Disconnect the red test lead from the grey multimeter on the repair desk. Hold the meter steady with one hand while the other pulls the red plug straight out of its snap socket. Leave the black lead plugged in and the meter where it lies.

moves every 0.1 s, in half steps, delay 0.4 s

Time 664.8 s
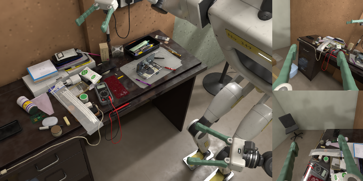C548 R450657484455529416414510550124e539677577 L548689361406507535535497594124e690714338

hold
Le504490487
Le514476466
Le517466455
Le516464453
Le514462454
Le510462454
Le508462455
Le505460457
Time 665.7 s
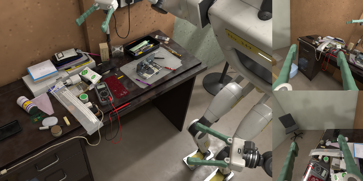C548 R451657484455529416414510550124e539677577 L548689361407507535535497594124e693708329

Le504460460
Le500462462
Le499462462
Le495464464
Le494464467
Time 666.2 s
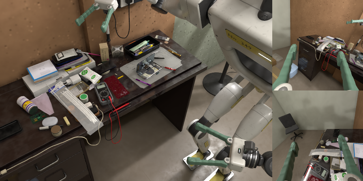C548 R451657484455529416414510550124e539677577 L548689361407507535535497594124e694697317

Le493466470
Le491466471
Le490468472
Le489468474
Le488470477
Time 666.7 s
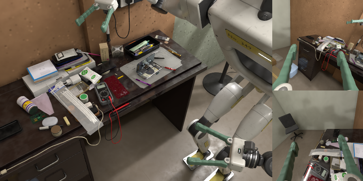C548 R451657484455529416414510550124e539677577 L549689361406507535535497594124e693688308

Le489472479
Le487472480
Le487472480
Le486474482
Le486476482
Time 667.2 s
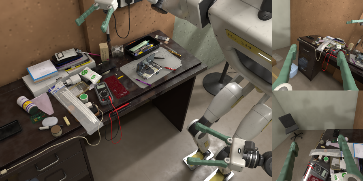C548 R451657484455529416414510550124e539677577 L548689361406507535535497594124e690679301

Le487478484
Le487478484
Le485476485
Le486478487
Le486480487
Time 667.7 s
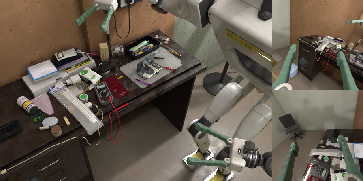C548 R451657484455529416414510550124e539677577 L548689361406507535535497594124e687672296

Le485480488
Le485478488
Le485478488
Le485480488
Le484482490
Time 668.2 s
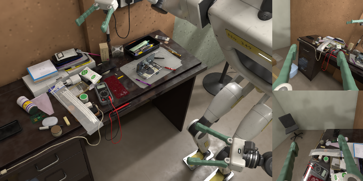C548 R451657484455529416414510550124e539677577 L549689361406507535535497594124e683667292

Le484480490
Le483478489
Le481480490
R500500500500500500460 L500500500500500500460e481478490
R503504494502502499460 L486502507509496495460e465496493
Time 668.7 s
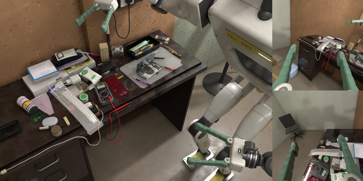C548 R451657484455529416414510550124e539677577 L549689361406507535535497594124e679661290

R509514486505502497460 L461506516524490490460e443524498
R514526479509504495460 L436512529541484483460e412548505
R517536473511506494460 L416516542554480479460e385566517
R521542471512508494460 L408518552562476477460e370576532
R523544475514508493460 L410520560564474476460e367576547
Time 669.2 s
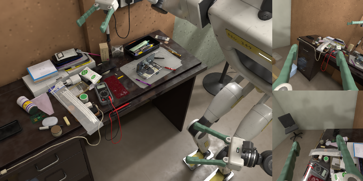C548 R452658482454531417414510550101e538677577 L545690363406507532531488594108e670660288

R522546477514508493473 L412522566563474474460
R520548478514508493500 L417524570565474473464
R519548476514508493500 L422524576565474473500e387562581
R518550479514508493500 L427524581565474473500e393554589
R517550480514506493500 L433526584565474473500e408552595
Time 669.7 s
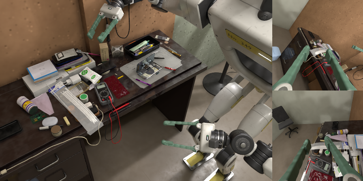C548 R457669475451543424419508558031e538675577 L521695377403514518505435576036e637678297

R517550480514506493500 L439528586563474474500e425554602
R515550481512508494500 L443526590563474474500e444562613
R513552482514508493500 L445526594563476474500e460570627
R495506503499500498500 L512496471481508507500e515480463
hold
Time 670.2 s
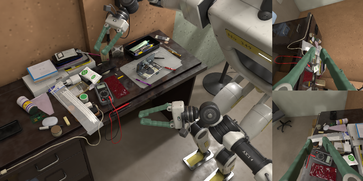C548 R462683469449556435424506564031e534669578 L502701399405530508473406523015e611693321

hold
R496502502 L502498495
R499500503
R501508502 L497506508
R499528498 L487518527504498500500
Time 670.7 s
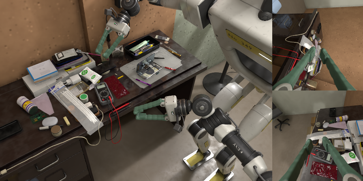C548 R462684469449557435424506565031e534669578 L501702400405531508471406518015e610694323

R500552496 L478536552512496498500
R503572492502500499500 L472552576517496498500
R502586487504504498500 L469566588520496499500e473540591
R501590484510508497500 L468572591522494500500e478538597
R502590481515510494500 L468574591524494499500e486538600
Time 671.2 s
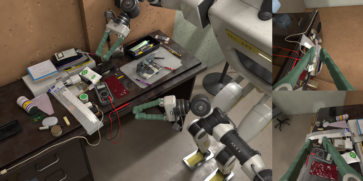C548 R462690469449557435424506565031e536672578 L498706406405531508470405514015e607697329

R502590481517510493500 L467576589521494498500e492534601
R503588485515510494500 L463570585519496497500e490526598
R502576487513508495500 L460554575511498499500e486512586
R503562492511506494500 L461538559504500500500e483500572
R500542496509506495500 L468524542
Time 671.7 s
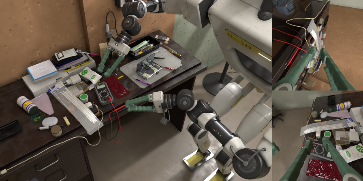C548 R462714464448565445429502570031e534678574 L490725430405530510469405493015e602708355

R501526497 L478514523
R502512499 L491506509
hold
L500500500
hold
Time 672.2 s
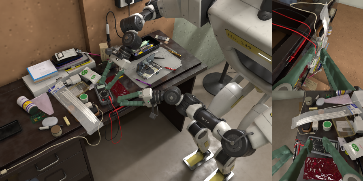C548 R463729462447571454433498574031e530683568 L480735444405530510469406488015e598708373

hold
Le483486489
Le471474479
Le469470480
Le471470483
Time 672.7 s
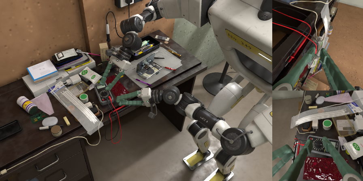C548 R463729462447572454433498574031e530683568 L480735445405530511469406488015e598708373

R500502500 Le472470485
R496512497 L491506500
R493526495 L480514501
R493534495 L475518504
R495532496 L471514506
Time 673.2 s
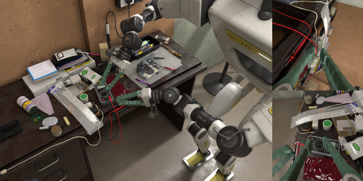C548 R463729462447572454433498574031e530683568 L480735445405530511469406488015e591701368

R497528499 L471514504
R499522498 L474512502
R499518498 L479510502
R500520500 L479508499
R501528502502500499500 L484506499e488490506
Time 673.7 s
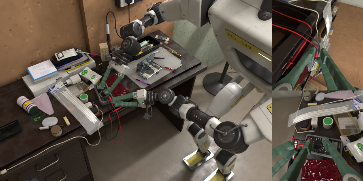C548 R462737461448572454433498574031e534689566 L473739445405530510469406488015e589700374

R501536502 L488506499e487486500
R501538502
L493504499
hold
L496502500499500498485
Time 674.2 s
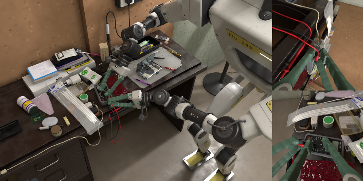C548 R461738461447570453433499574031e537691566 L469740446405530511469406488015e587698377

hold
hold
hold
hold
hold
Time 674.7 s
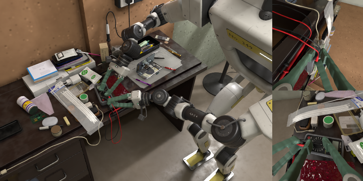C548 R461738461447570453433499574031e537691566 L469740446405530510469406488009e587698377

hold
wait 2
R501542502 L498500501
R501544502 L498494501
R501546502 L498486501
R500548500 L499478503503500501500
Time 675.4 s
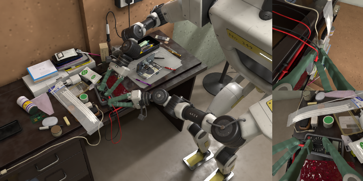C548 R461738461447570453433499574031e537691566 L469740446405530510469406488002e587697377

L501476502
L496484497
L493482499
L493490499
hold
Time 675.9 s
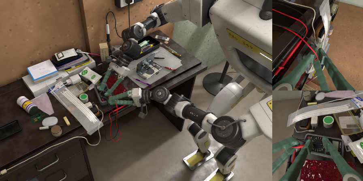C548 R461738461447570452433499574031e537691566 L470735446405530510469406488000e586697375

hold
R495506498500500500500
hold
R493506499
hold
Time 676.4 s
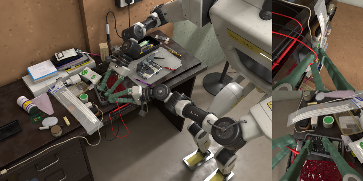C548 R461738461447570452433499574031e537691566 L469732446405530510469406488000e586696374

R501506502502500499500
hold
hold
hold
hold
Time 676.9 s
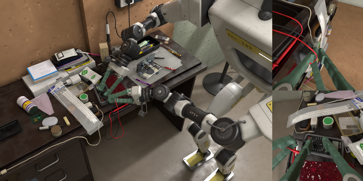C548 R461738461447570452433500574031e537691566 L469733446405530510469406488000e586696374

hold
hold
hold
R501498502 L509502504504508491500
R501490502 L516504510508516480500
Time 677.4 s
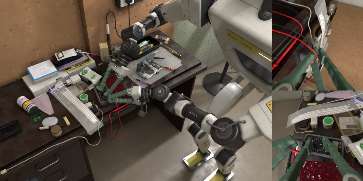C548 R461738461447570452433500574031e537691566 L469733446405530510468406488000e586696374

R497480499497500504500 L522506511509522473500e519514459
R494476501495500507509 L526506516509526470500
R490472503493500508500 L528508519508528469500
R482466505491500509500 L524512521506526468500
R476460506490500512524 L522518520503526467500
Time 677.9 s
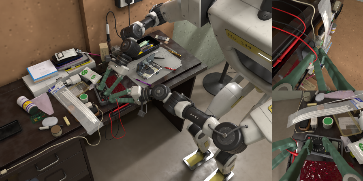C548 R460736461446569452433499574031e536690567 L472734448411541521456411488000e588698368

R469456509489500513500 L520522521501530463500e465464520
R467456510489500513500 L519522519499528464500e450442517
R479474507 L513514511500518478500e458448506
Le476464492
L502502499e483474489
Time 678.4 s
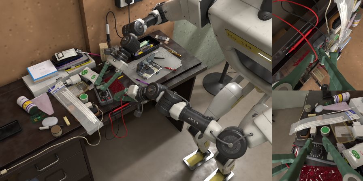C548 R455726462440560446433499574031e541689569 L478737453435563543430428498000e586695367

R495494503497500504505 L503506501499504494500e481472499
R482482505494500505500 L503516505499512485500
R475478508494500505500 L504518507497514481500e467452528
R479482507496500505500 L505514506498510488500e475460517
R487488505497500504500 L503508501e485478506
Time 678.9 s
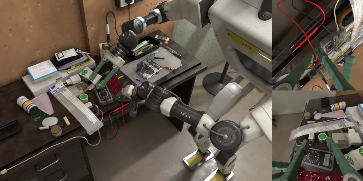C548 R452722463438555444433499574060e542689570 L480740455446569548423437504000e578686367

L502504499499502498500e495492503
hold
hold
hold
hold
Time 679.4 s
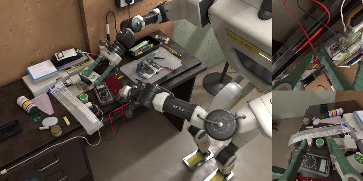C548 R448718464436551442433499574060e542689570 L481743455456574550418444511000e573678371

hold
hold
hold
L495498507504502503500
L489496514505502506512e496494502
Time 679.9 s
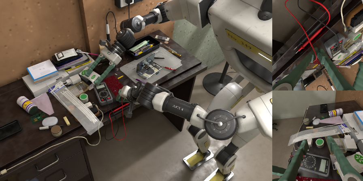C548 R448718465436551443433499574060e542689570 L481743456456575550418444511000e573678371

L489496517505504506500e495492503
L489494514505504506525e493492504
L493492508
L497486504501500502525
L502486504
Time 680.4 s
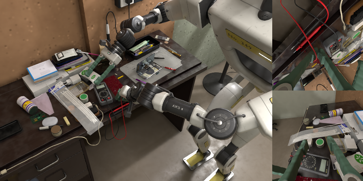C548 R448718464436551443433499574060e542689570 L479742458455572553420441511002e573677371

L505488504500500500518
L507492505
L509492504500500500519
L510492506
L511492508
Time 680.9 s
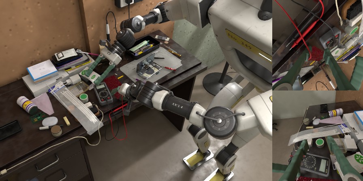C548 R448718464436551443433499574060e542689570 L478739460454570555421440511045e572676371

L510496506
L506498503
L504500503
hold
hold
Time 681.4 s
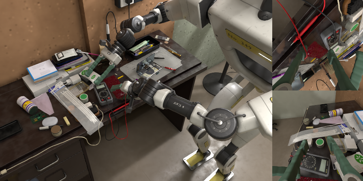C548 R448718464436551442433499574060e542689570 L481737461454570554421440511064e573676369

hold
R514504506502496499462 L496500497500500500496
R530508514505492497500 L491502496501500502487
R544512520506486495500 L487502496
R556516521508482494500 L486502494501500502480
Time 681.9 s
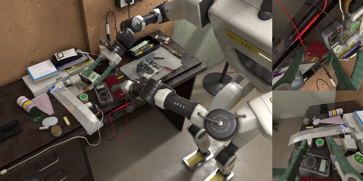C548 R448718464436551443433499574060e542689570 L481737462454570555421440511064e573677369

R563520517510482493500 L482502491
R565522512510482493500e518474522 L481504490501502502492
R563524508509482491500e515480517 L482502491
R564528505511482490500 L483502493501500502495
R563530499512480492500 L487502496
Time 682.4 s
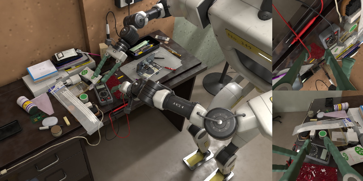C548 R460722469446558439424498565026e548682577 L478738460453569555422439511043e572676370

R560530494510480493500 L494502497501500502500
R552528491508484494500 L496500497
R543526491506486495500
R529520491506490495500
R519514493504494495500
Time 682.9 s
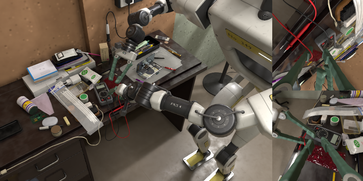C548 R477729470461567436414499551022e550677581 L474738458453568556423438511031e572674372

R509508495
hold
hold
hold
R500512491500496500500
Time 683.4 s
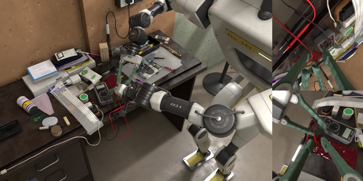C548 R485734468469571437410500544022e548676581 L474738458453568556423437511031e572674372

R500524482500492500500
R498528479500492500500
R497524481500494500500
R499518485
R499514489
R498510492
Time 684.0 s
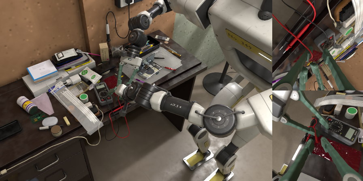C548 R484737465471571436409500541022e545678579 L474738458453568556423437511031e572674372

hold
hold
hold
R500500500500500500478
hold
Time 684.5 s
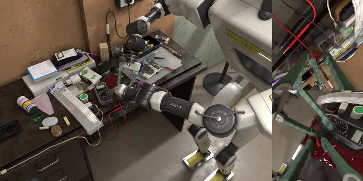C548 R484741462472571435408500539022e544681577 L474738458453568556423437511031e572674372

hold
hold
hold
hold
hold
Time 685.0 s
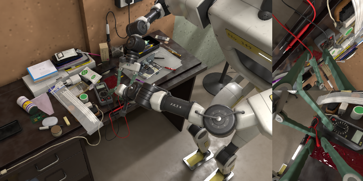C548 R484741462472571435408500539011e544681577 L474738458453568556423437511031e572674372

hold
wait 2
L508500494
L519498484
L531494473
L542490467501500502505
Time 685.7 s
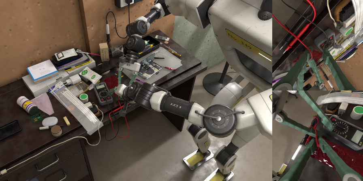C548 R484741462472571435408500539006e544681577 L474738458453568556423437511031e572674372

R498502501 L549480463504500503500
R496504500 L551470460506500503517
R496506500 L549458456507500505500
R496506500 L547450455508502507520
R494506501 L543448457508502507500
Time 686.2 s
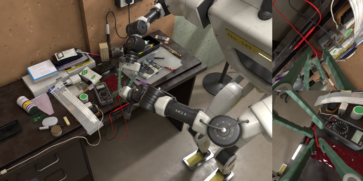C548 R484741462473571435408500539006e544681577 L482737452452567556423437510031e577680358

R494506501 L535448459509502504500e530498437
R496506500 L525454467506502503500e523492450
L518462475506500503500e519494463
R498502501 L514474484e515498477
L508486489
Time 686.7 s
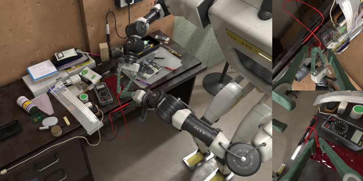C548 R482743462472571435408500539006e543681576 L494724440448561560427432506060e587683338

R500500500 L503492496501502502500
hold
hold
R500500500500500500514
hold
